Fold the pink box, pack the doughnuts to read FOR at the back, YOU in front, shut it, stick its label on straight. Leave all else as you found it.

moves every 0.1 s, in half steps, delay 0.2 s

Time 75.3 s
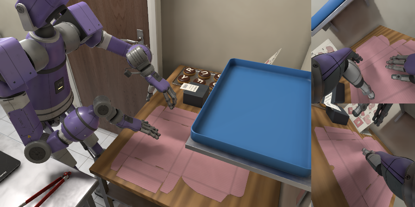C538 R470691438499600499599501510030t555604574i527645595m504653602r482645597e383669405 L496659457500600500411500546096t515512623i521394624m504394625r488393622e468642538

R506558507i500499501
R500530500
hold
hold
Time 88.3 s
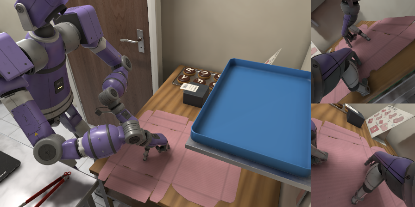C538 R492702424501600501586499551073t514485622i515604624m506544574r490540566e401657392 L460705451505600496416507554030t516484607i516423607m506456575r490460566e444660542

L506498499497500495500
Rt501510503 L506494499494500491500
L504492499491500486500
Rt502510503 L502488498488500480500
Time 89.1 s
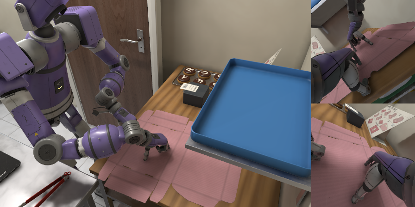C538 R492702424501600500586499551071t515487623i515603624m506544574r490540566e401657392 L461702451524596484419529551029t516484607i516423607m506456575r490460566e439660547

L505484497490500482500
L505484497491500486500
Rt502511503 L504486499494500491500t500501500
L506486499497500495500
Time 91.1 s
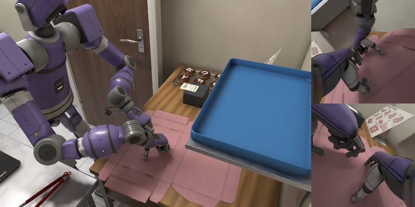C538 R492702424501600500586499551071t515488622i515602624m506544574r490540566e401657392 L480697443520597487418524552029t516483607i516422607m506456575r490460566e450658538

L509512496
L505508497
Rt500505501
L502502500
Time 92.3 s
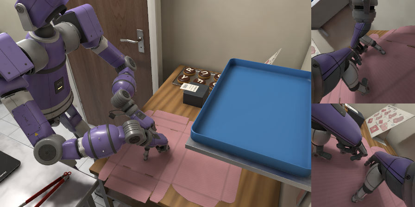C538 R492702424501600500586499551070t515488623i515602625m506544574r490540566e401657392 L482699442520597487418524552029t516483607i516423607m506456575r490460566e450658537

hold
Ri501490502
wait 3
Ri501489502
hold
hold
Ri501489503
hold
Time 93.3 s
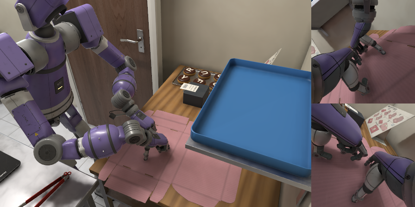C538 R492702424501600500586499551070t515488623i515602624m506544574r490540566e401657392 L482699442520597487418524552029t516483607i516423607m506456575r490460566e450658537

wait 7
Rt501504500
hold
hold
hold
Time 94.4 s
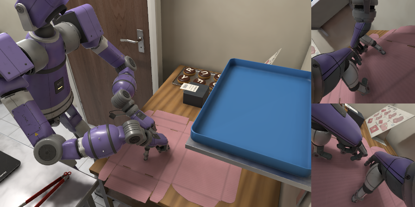C538 R492702424501600500586499551070t515488622i515602625m506544574r490540566e401657392 L482699442520597487418524552029t516483607i516423607m506456575r490460566e450658537

hold
hold
hold
hold
hold
Rt500504501
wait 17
Ri500490502
hold
hold
hold
hold
hold
Ri501490502
hold
hold
hold
hold
hold
hold
hold
hold
L487466505503500503500
L470434513506500509500
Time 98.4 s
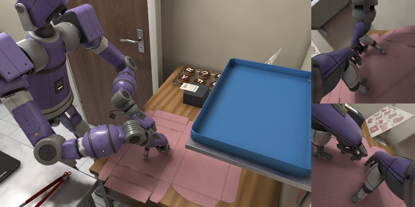C538 R492702424501600500586499551070t515488622i515602625m506544574r490540566e401657392 L482699442520597487418524552029t516483607i516423607m506456575r490460566e450658537

L453430520506502511500e515488505
L438450528509502512500e506492507
L422478535509500514500e488502511
L414506537509500514500e473510516
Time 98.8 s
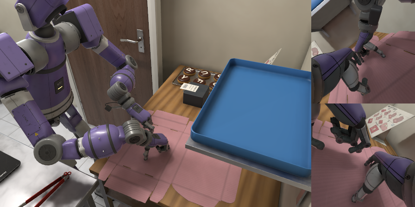C538 R492702424501600500586499551069t515488622i515602625m506544574r490540566e401657392 L473687446514599491417517553029t516483607i516422607m506456575r490460566e452657538

L433540531506500511500e468512521
L457562520504500507500e470510521
L479578509503500503500e473508516
L495578503e477506509
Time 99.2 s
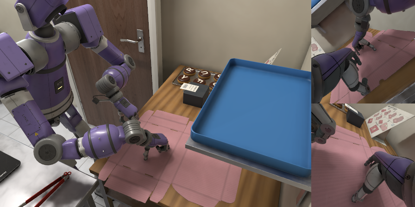C538 R492702424501600500586499551069t515488622i515602625m506544574r490540566e401657392 L459691452507600495416508554029t516483607i516422607m506456575r490460566e446659543

L506556499
L511534496
L517516492
L518506490
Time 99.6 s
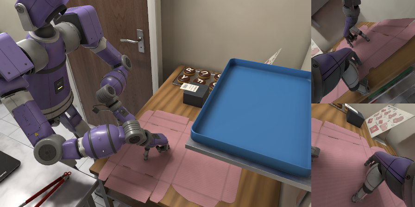C538 R492702424501600500586499551069t515488622i515602625m506544574r490540566e401657392 L459705453506600496416507554029t516483607i516422607m506456575r490460566e443660544

L517506492
L515506495
L512506497
Rt501504500 L512506497
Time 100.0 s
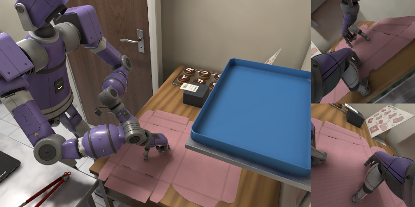C538 R492702424501600500586499551069t515488622i515602625m506544574r490540566e401657392 L461705451506600496416507554029t516484607i516422607m506456575r490460566e445660542

Ri502490503 L511506496
Rt502504501 L512504497
L510500498497500495500t500498499
L508496498494500491500
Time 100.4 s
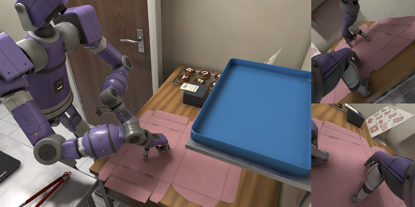C538 R492702424501600500586499551069t515489622i515602625m506544574r490540566e401657392 L461705451505600496416506554031t516485607i516422607m506456575r490460566e445659542

L506492499491500486500t499497499
L504490499488498480500
Ri501492502 L504488499487498476500
L504486499485500477500t499496498e485498517
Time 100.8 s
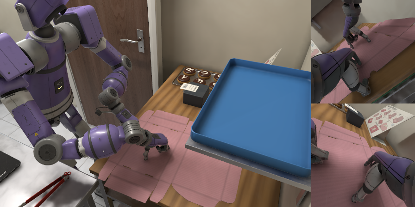C538 R492702424501600500586499551069t515488622i516601625m506544574r490540566e401657392 L461704451512599492417514554031t517485608i516422607m506456575r490460566e442660545

Ri501493501 L506484499485500477500e489496517
Rt502503500 L506484499485500479500t499496498
L505484497488500480500
L507484496491500486500
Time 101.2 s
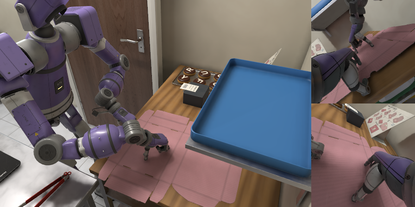C538 R492702424501600500586499551069t515489622i515602625m506544574r490540566e401657392 L462701451529594481421535551029t516484607i516422607m506456575r490460566e439659548

Ri501491503 L511484496494500489500
Ri502490503 L513482495
Rt503502501i502489503 L515482493497498497500
L517482492t500497498
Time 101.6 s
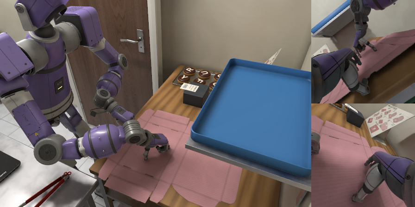C538 R492702424500600500586500551069t515489622i515602625m506544574r490540566e401657392 L462698451536590477424543549029t516484607i516422607m506456575r490460566e438659549

Ri502490502 L521482491500498502500
L524482489503500505500
Rt504503500 L530484487506500509500
L532490485508500510500
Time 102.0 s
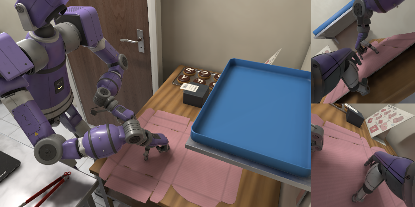C538 R492702424501600500586499551068t515489622i515601625m506544574r490540566e401657392 L464695450534591477423541549028t516482606i516422607m506456575r490460566e439659548

L535494484509500512500t500499499
L539500483509500514500
L539502483509498514500t500501500
L539504481507500513500t500502500e533494472
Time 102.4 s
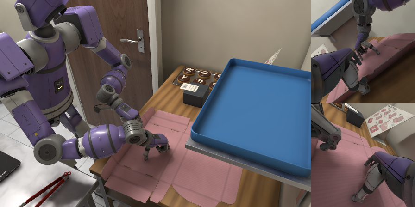C538 R492702424501600500586499551069t515489622i515602625m506544574r490540566e401657392 L470694447526595483420531552026t516481606i516422607m506456575r490460566e445658544

L537508484506500507500e528492480
L537512484
L536518486t500502500
L534522487
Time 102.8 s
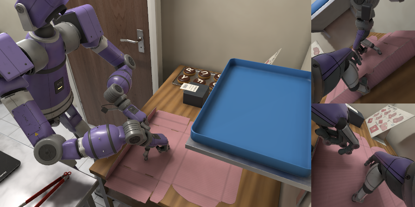C538 R492702423501600500586499551069t516489622i515602625m506544574r490540566e401657392 L477695444520597487418524552028t516482606i516422607m506456575r490460566e450657539

L528520490
L519516492t499501500
L515514495
L514514497
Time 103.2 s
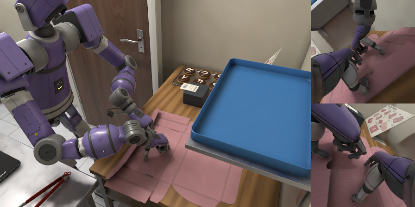C538 R492702424501600500586499551068t515489622i515602625m506544574r490540566e401657392 L481698442520597487418524553030t516484607i516422607m506456575r490460566e451658537

Rt504502501 L514514497
hold
Lt500498499
hold
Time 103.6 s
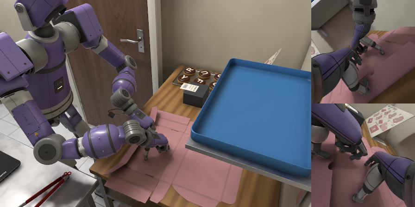C538 R492702424501600500586499551068t515490622i515601625m506544574r490540566e401657392 L481698442519597487418523553031t516485607i516422607m506456575r490460566e451658537

hold
hold
Lt499498499
hold
Lt499497499
Ri502490502
hold
hold
hold
hold
Lt500497499
hold
hold
Ri503490502
hold
Lt499497499
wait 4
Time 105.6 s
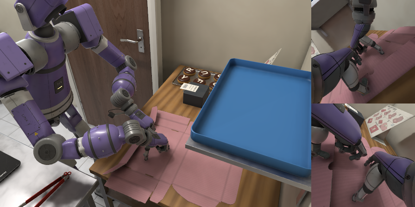C538 R492702424501600500586499551067t515490622i516600625m506544574r490540566e401657392 L481699442519597487418523553029t516483607i516422607m506456575r490460566e451658537

hold
hold
Ri501492502
hold
Lt500497500
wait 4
L513508503500502498500
L513502530502512502500
Ri501492502 L511494561506522507500
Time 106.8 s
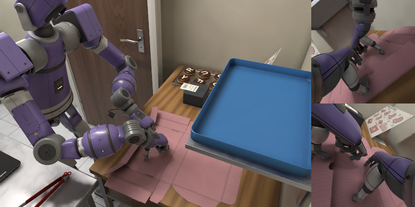C538 R492702424501600500586499551066t514490622i516599625m506544574r490540566e401657392 L481698442519597487418523553029t516484607i516422607m506456575r490460566e451657537

L509486580508530510500t497498500
L503482581508532510500e529410588
L499482580508532509500t498501500
L496488575506532507500
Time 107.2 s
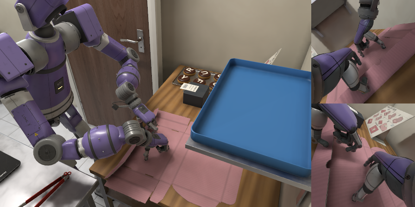C538 R492702424502600501586498551066t515490622i516598626m506544574r490540566e401657392 L482696456512599490429515568026t516481607i516422607m506456575r490460566e456644553

Ri500493501 L492496565501534504500t499502500
L488504558498536500500t501502500
L486508556498536500500
L488508556498536500500
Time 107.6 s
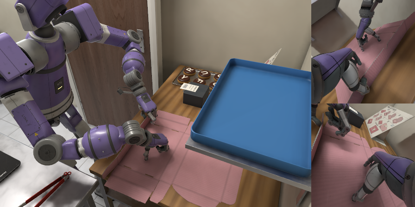C538 R492702424502600501586498551066t515490622i516598626m506544574r490540566e401657392 L481695469507599490444512582028t515482607i516422607m506456575r490460566e457627567

L494512557498534500500
L504514554498532500500
L527512531498522500500
L550506504500514500500
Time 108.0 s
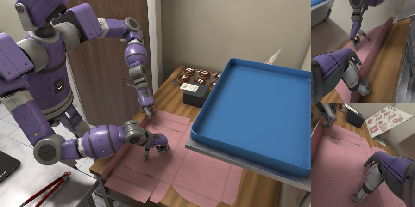C538 R492702424501600501586498551066t515490622i516598625m506544574r490540566e401657392 L479697482504599487469514594029t516483607i516422607m506456575r490460566e456615573

L558504477500512500500
L555500461500516500500
L544500448500518500500
L532500438500516502500
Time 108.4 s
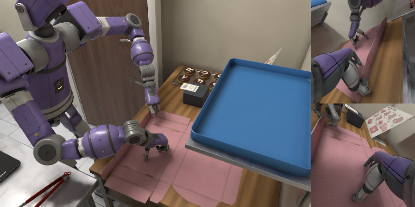C538 R492702424501600501586498551066t515490622i515598625m506544574r490540566e401657392 L489698479503599486479515597029t516483607i516422607m506456575r490460566e462615568

L515502429500516502500
L499500429500516500500
L481500432500516498500e527518455
L470500437500516500500
